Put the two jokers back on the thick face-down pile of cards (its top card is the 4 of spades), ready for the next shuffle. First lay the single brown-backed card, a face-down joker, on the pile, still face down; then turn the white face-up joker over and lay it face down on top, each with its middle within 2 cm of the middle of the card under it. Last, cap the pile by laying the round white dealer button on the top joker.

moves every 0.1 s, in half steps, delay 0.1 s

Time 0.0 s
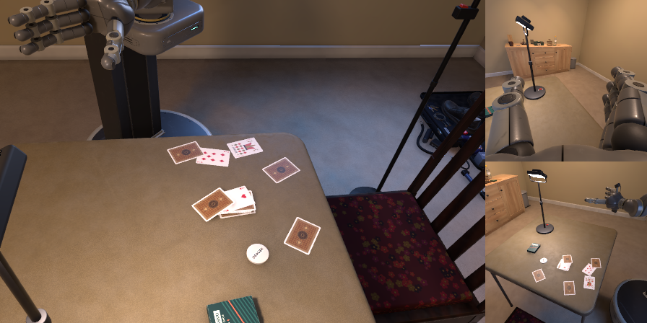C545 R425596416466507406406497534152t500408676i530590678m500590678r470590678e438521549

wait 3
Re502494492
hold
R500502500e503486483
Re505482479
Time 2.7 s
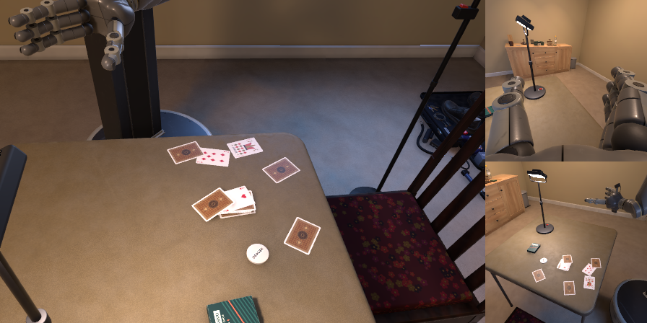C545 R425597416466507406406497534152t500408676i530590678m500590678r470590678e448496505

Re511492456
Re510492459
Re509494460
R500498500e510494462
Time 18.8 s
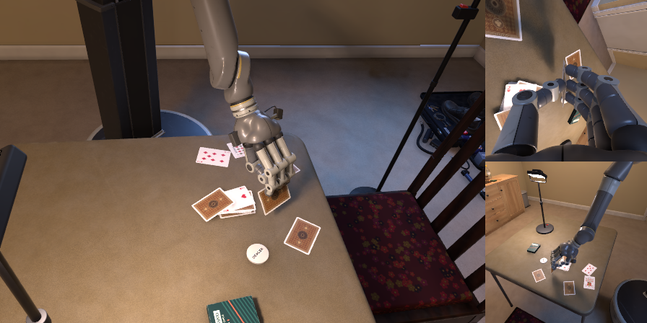C545 R532668404544577453552436444000t500487675i530507678m500508678r470508678e466528465

R555510438490490490500
R537506455494492492500
R520502476
R504502492498498497500
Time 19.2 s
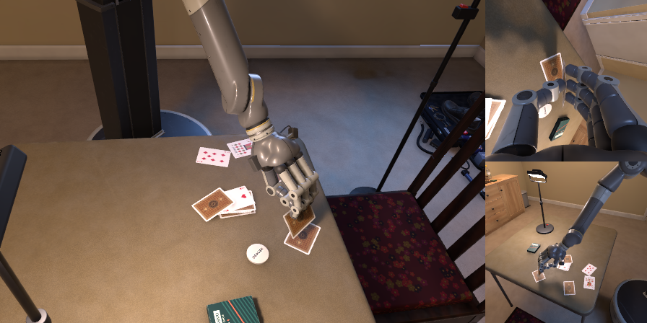C545 R545670390553571453553429453000t500487675i530507678m500508678r470508678e463542461

hold
hold
R501502502m500498499
R499510503
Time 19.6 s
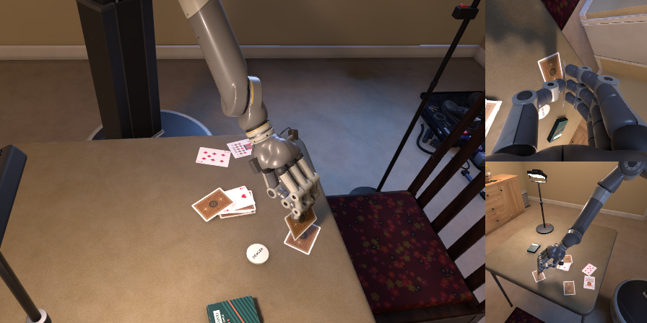C545 R545670389554570453553428454000t500487675i530507678m500508678r470508678e462544461

R498518501
R497532502
R497540502
R496540505
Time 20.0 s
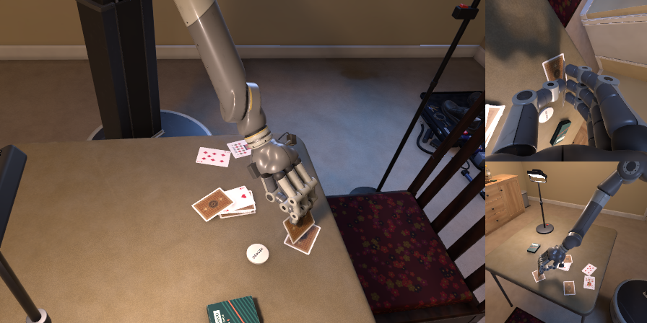C545 R545676390554570453553429454000t500487675i530507678m500508678r470508678e462548461

R498532501
R499522503m500499500
R498514501t500499500i500501500m500501500r500501500
R500506500t500498500i500503500m500502500r500503500
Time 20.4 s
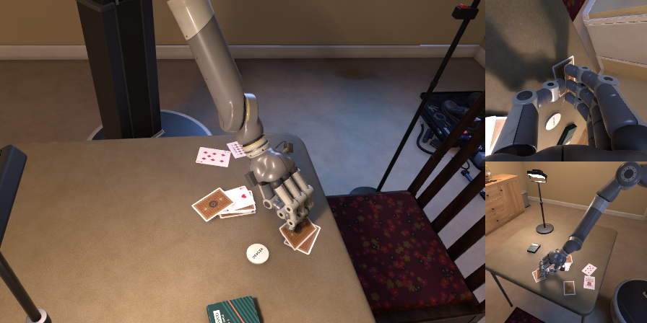C545 R545682390554570453552428454000t500487675i530507678m500508678r470508678e462554461

Rt500496500i500504500m500504500r500504500
R500498500t500495500i500505500m500505500r500505500
R500496500t500494500i500508500m500507500r500507500
Rt500497501
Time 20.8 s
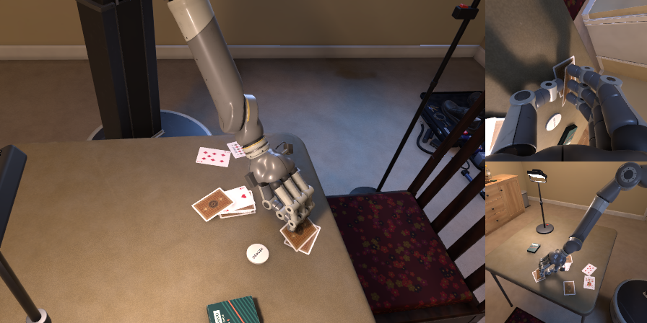C545 R545682390554570453552428454007t500483675i530511678m500513678r470512678e462555461

Ri500505501
hold
hold
R495498503i500501500
R493496507
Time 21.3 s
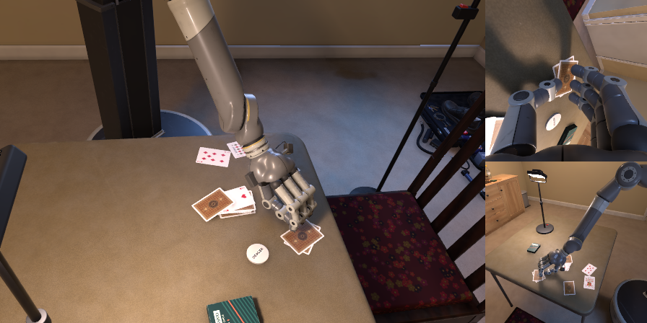C545 R545682390554570453552428454013t500481676i530517678m500517678r470517678e462555461

R488486511501502502500
R485470513503502505500
R484450516508500509500
R484434519511500512500t500496500i500504500m500504500r500504501
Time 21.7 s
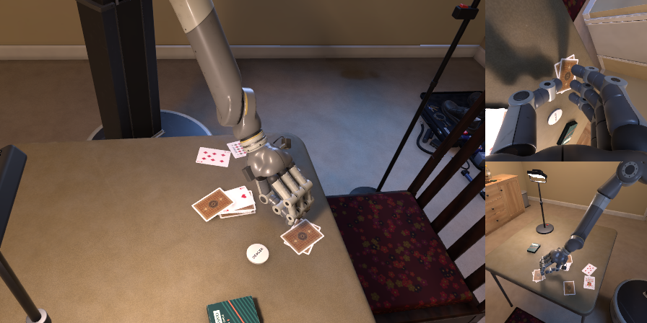C545 R543680392553571453553429453013t500481676i530518678m500517678r470517678e462549461

R482436530511502512500t500487500i500512500m500512500r500513501
R480448548514506513500t500480500i500518500m500518500r500518500
R474472571512512511500t500474500i500523500m500524500r500523500
R469490589511516509500t500472500i500526500m500527500r500526500
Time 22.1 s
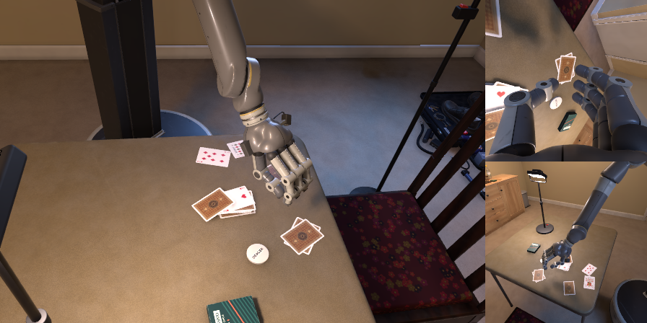C545 R538666400546579458557438446033t500471676i530528678m500527678r470527678e466529465

R467502600511518509500t500471499i500526500m500527500r500527500
R465504601511518509500t500472499i500529499m500528499r500529499
R465506604511518509500t500471499i500529499m500523499r500529499
R463506605511518509500t500471500i500524500m500526500r500524500
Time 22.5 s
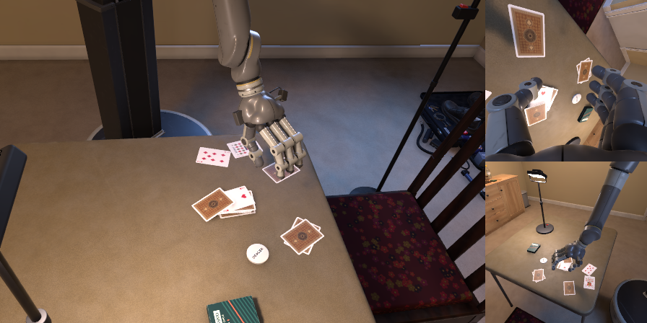C545 R530665420536584460553446435098t500439676i530560679m500560679r470560679e477516473

R465506604511518509500t500480501i500517501m500522500r500517501e547468543
R466506606511520509500e544474543
R466508606511520509500i500507499r500507499e545478544
R465510601508518509500t500496499i500504499m500501500
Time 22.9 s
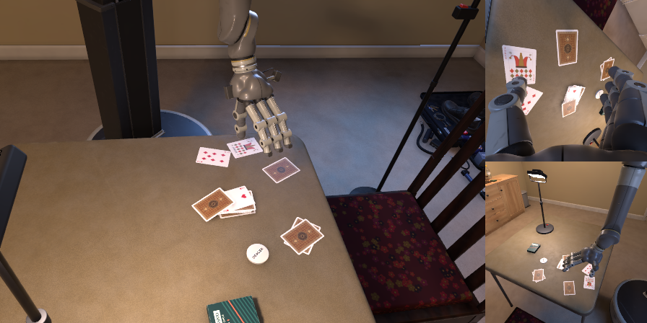C545 R522666443525589462546455424152t500411677i530586679m500589678r470586679e486508482

R471520588502514506500
R475538573496510501500
R482558551487506495500r500501500
R488564532480504492500
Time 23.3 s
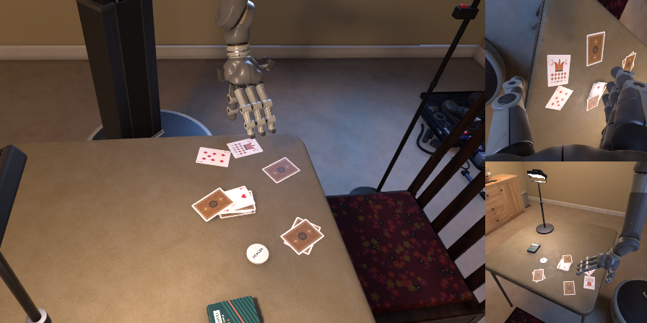C545 R515671462518590461538457418152t500408676i530590678m500590678r470590678e494510487

R494554519483502492500
R498536511487500495500
R499518506492498496500
R499506503
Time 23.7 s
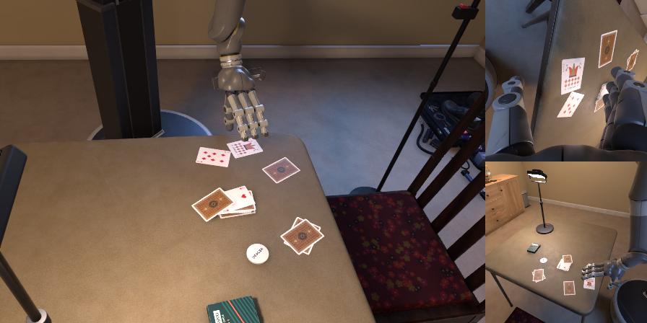C545 R513682467522584450534445423152t500407676i530590678m500590678r470591678e500527485

R500500500500500500500
hold
hold
R501512497
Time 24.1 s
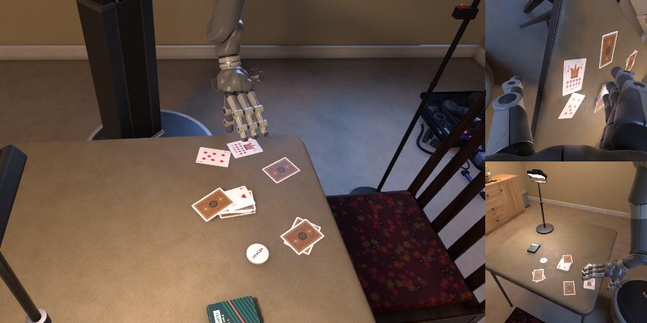C545 R513683467523583449534444424152t500407676i530590678m500590678r470591678e500528484

R502526496
R503542493
R504554492
R504556492
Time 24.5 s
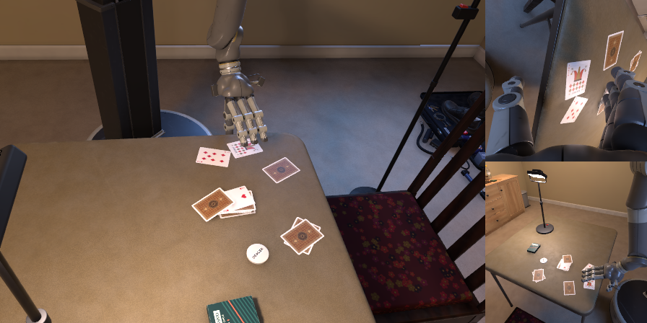C545 R514688466523583449534444424152t500407676i530590678m500590678r470591678e501534484

R504548495
R500534500
R496522505
R495510511e498512497
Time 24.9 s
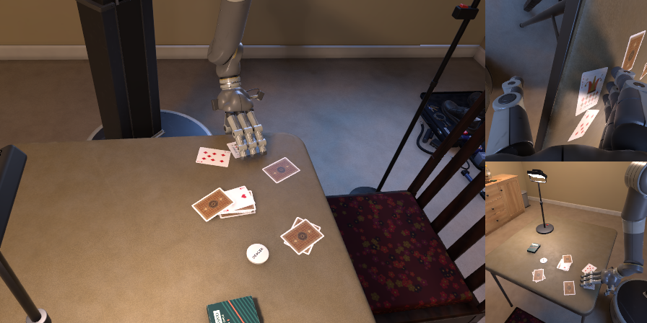C545 R515698465523583449534444424152t500407676i530590678m500590678r470591678e502544483

R492506520500502500500e499512498
R488504532501504502500r500497501
R486504543503508501500i500497502
R484504550503508501500i500496502m500496502r500496502
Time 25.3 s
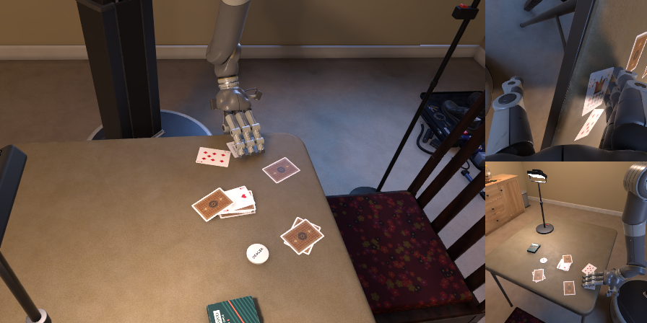C545 R513700468523582448533443425152t500407676i530593677m500593677r470593677e503547483

R482504549501508502500i500495502
R486502543501508502500i500494502m500495502r500495502
R491502536m500494503r500494503
R491504523i500494503
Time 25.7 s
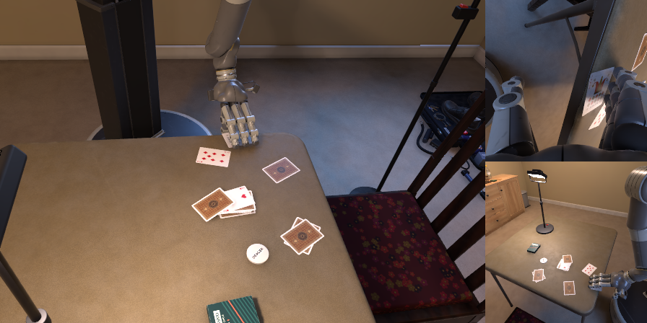C545 R510700477520582447529443423152t500407676i530593677m500593677r470593677e506549486

R493504515m500494502r500494502
Ri500494502
Ri500493502m500493502r500493502
R496504505
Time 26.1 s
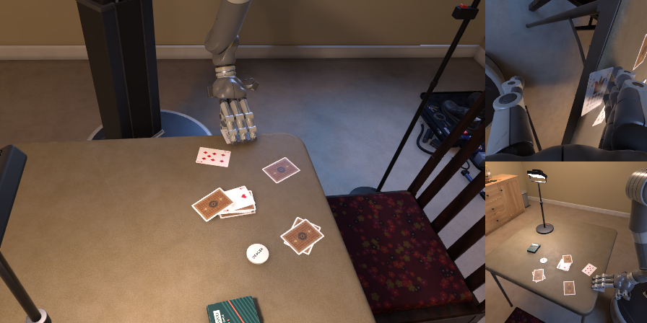C545 R509700481519582446528443423152t500407676i530592678m500592678r470592678e507550487

hold
hold
R496502505i500494503
R498498504m500494503
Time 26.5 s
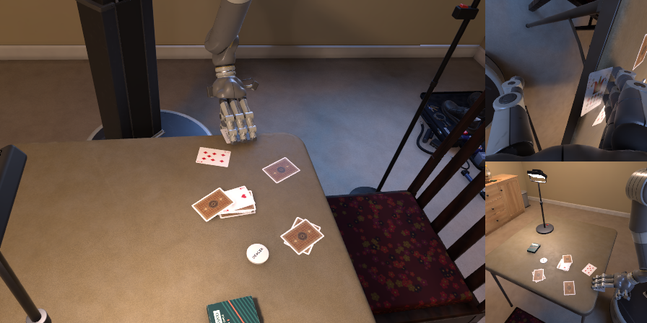C545 R509700481519582446528443423152t500407676i530591678m500591678r470591678e507550487

R500490500r500494503
R501486497t500504500i500497501m500497501r500497501
R501484494499500498500t500503501i500499500m500499500r500499500
R501484494493500497500t500505502r500500499
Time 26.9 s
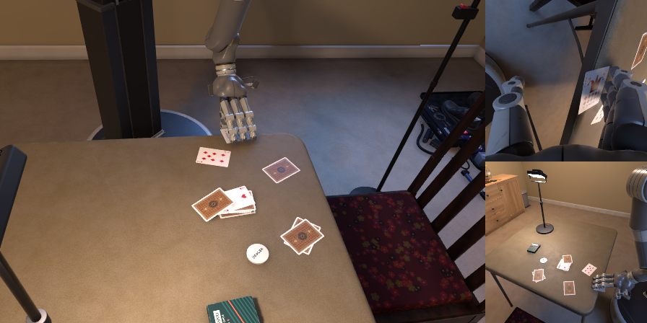C545 R509698481519583447528444422152t500408676i530587680m500587680r470586680e507548487

R499488498491500497500t500505502i500499500m500499500r500499500
R500492500488500496500t500506499i500496499m500496499r500496499
R500494500487500495500t500508498i500491499m500491499r500490499
R502494499487500495500t500507498i500492499m500492499r500491499e507524507
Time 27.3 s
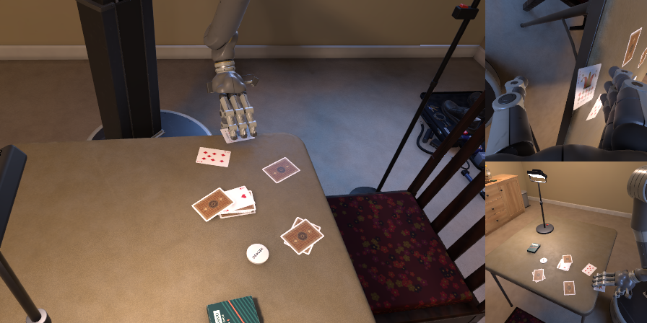C545 R509695480521579443527439426149t500413678i530586680m500586680r470586679e508549488

R500494500485500496500t500507499i500491499m500491499r500490499
R501492502485500496500t500507499i500490499m500490499r500489499
R501492502485500496500t500506500i500490500m500490500r500489500
R500494500487500495500t500506500i500489500m500489500r500488500
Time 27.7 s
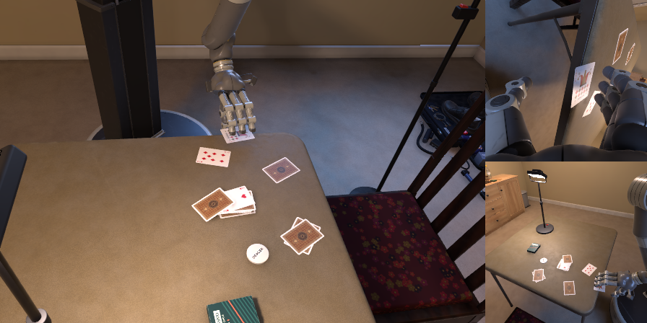C545 R509693480524571434524430433125t500424676i530572678m500572678r470571678e510553490

R500494500485500493500t500507500i500488500m500488500r500487500
R500494500484500494500t500508500i500489500m500489500r500488500
R500494500485500496500t500509499i500489500m500489500r500488500
R500494500487500495500t500509499i500488500m500488500r500488500
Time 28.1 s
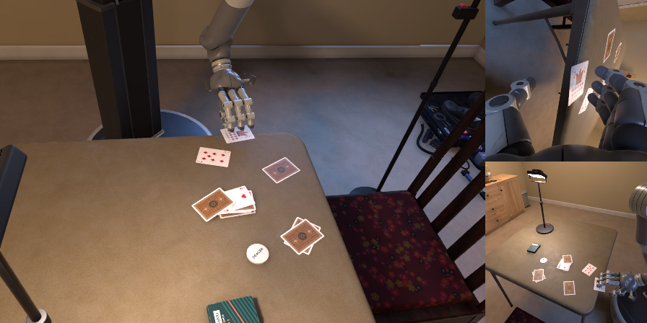C545 R510692480527563427521422441104t500431676i530559678m500558678r470556678e513559494

R500494500487500495500t500510500i500488500m500488500r500488500
R502494499485500496500t500510500i500488500m500488500r500488500e505530514
R502494499485500496500t500511500i500488500m500488500r500488500
R499494498488500496500t500510500i500488500m500488500r500488500
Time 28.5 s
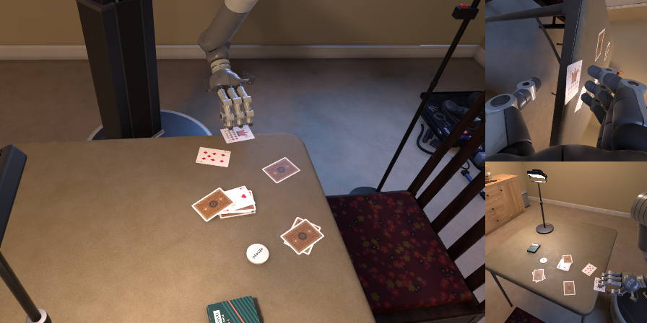C545 R510690480529554421518416449080t500442676i530545678m500545678r470542678e514565497

R501496497491500497500t500512500i500488500m500488500r500488500
R504498495t500512500i500487500m500488500r500488500
R503500493t500512500i500487500m500487500r500488500
R500500493t500512500i500487500m500487500r500495500
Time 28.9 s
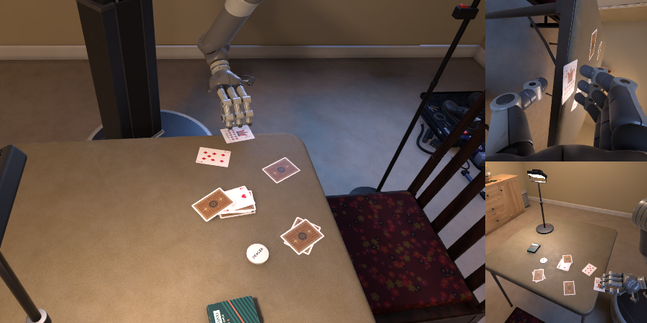C545 R510689479530548417516412455053t500454676i530530678m500530678r470527678e515568499

R501500494t500512500i500494500m500494500r500495500
R502500496499500498500t500512500i500495500m500495500r500496500
Rt500513500
Rt500513500
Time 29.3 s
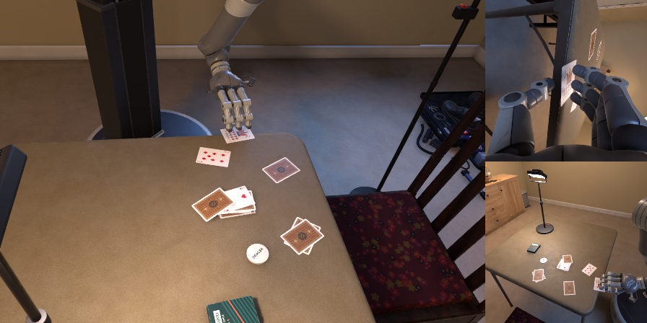C545 R510689478530547417516412456029t500468676i530520679m500520678r470520678e515568499

Rt500505498i500497499m500496499r500497499
Rt500503500i500500499m500500499r500499500
Rt500503499i500497499m500498499r500498500
Ri500498500r500499500
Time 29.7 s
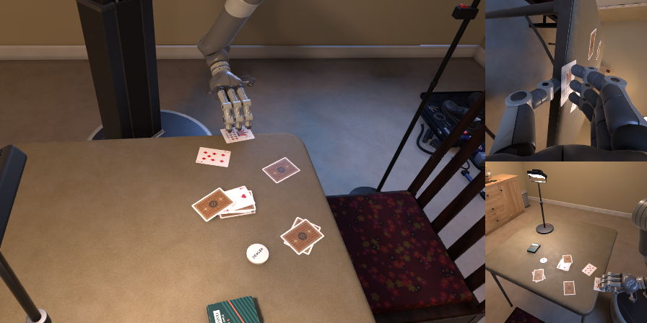C545 R510689478530547417516412456016t500478675i530517678m500517678r470517678e515568499

Rt500504500i500496500m500496500r500495500
Ri500496500
Rt500503500i500496500m500496500r500495500
Rt500504500i500496500m500496500r500495500
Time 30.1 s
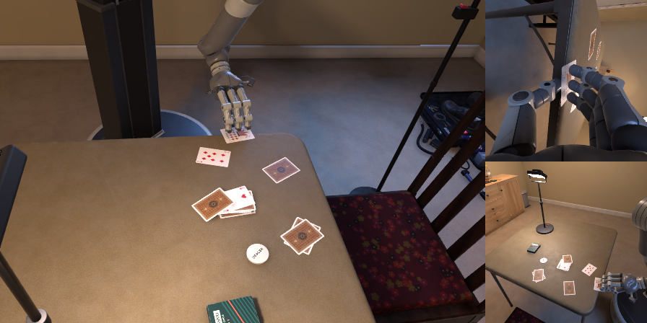C545 R510689478530547417516412456009t500481675i530513678m500513678r470512678e515568499

Ri500496500r500495500
Rt500504500i500496500m500496500r500496500
Rm500496500
Rt500499500i500501500m500500501r500499499
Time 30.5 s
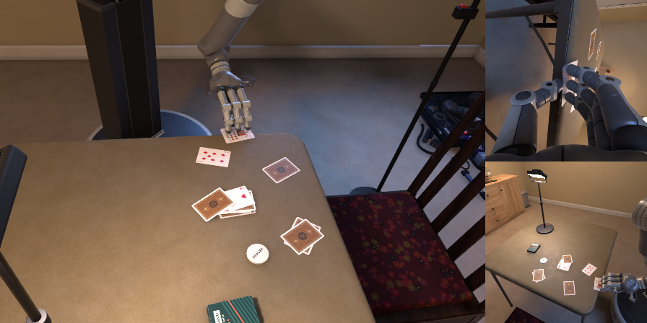C545 R510689478530547417516412456001t500485675i530508678m500509678r470508678e515568499

Rt500501500i500500499m500500499r500498499
Rt500501499m500500499
R500498500t500503499i500499500
R500492500
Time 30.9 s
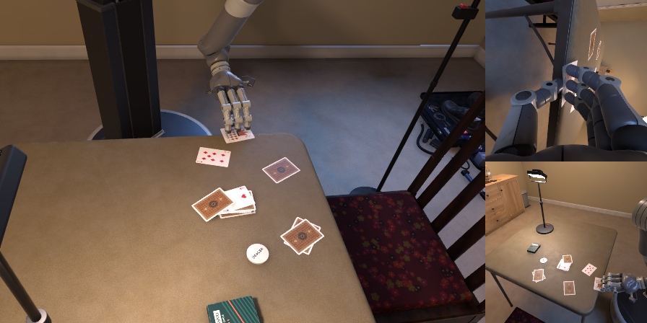C545 R510689478530547417516412456001t500485676i530508677m500509677r470508678e515568499

R499486498
R501474494t500501500m500499500
R504460488503502498500r500499500
R510450472512510489500e479428463
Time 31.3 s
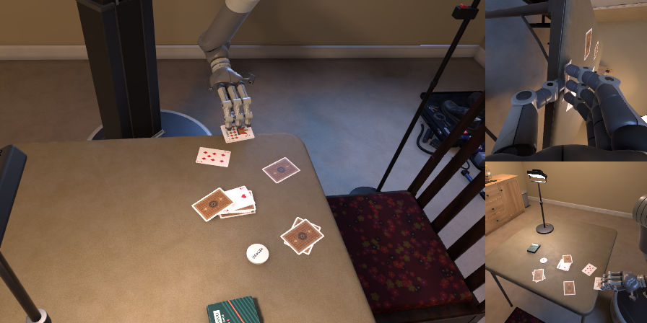C545 R511685477530547417516412455000t500486675i530508678m500509677r470507678e516565499

R518446451525518476500r500499500
R524450433538526464500t500501500i500499500
R528454420549534454500
R529458415554538448500e374374419
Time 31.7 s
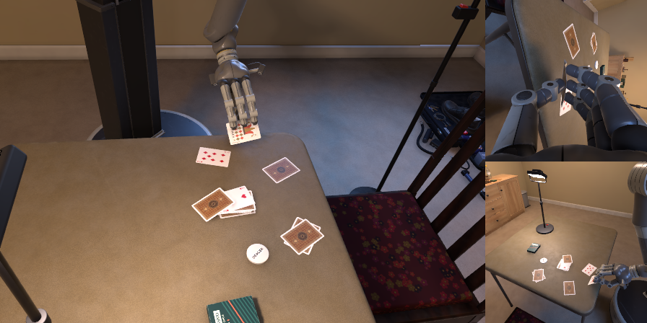C545 R515674465528559424489423437000t500486675i530507678m500509678r470506678e507544487

R531460411556538447500m500499500r500499500e363392432
R530464406554540448500e363416446
R532474402554548448500e372448455
R535484399554554448500t500501500e382480460
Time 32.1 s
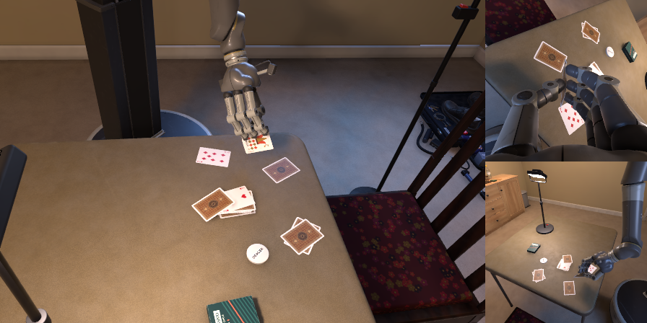C545 R522666446533574441443466425000t500487675i530507678m500509678r470505678e480522472

R537492395551558448500i500499500e396508462
R538498393550560449500e407532464
R537502395549560447500m500498500e407554464
R535506396546560444500r500499500e405580464
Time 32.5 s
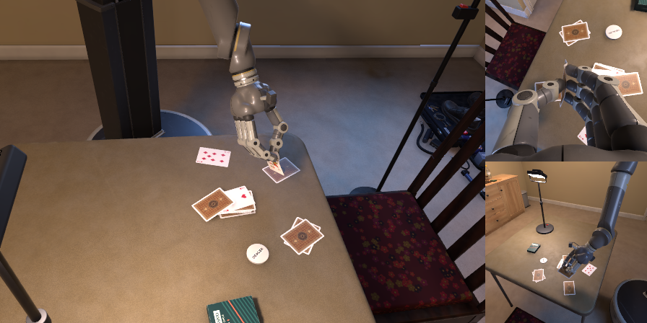C545 R531665424539580455412518456000t500487675i530506678m500509678r470505678e458522464

R535512399544558441500t500502499e397612467
R535518399540556438500e399632477
R532518402537554438500i500499500
R527516416534548443500m500498499
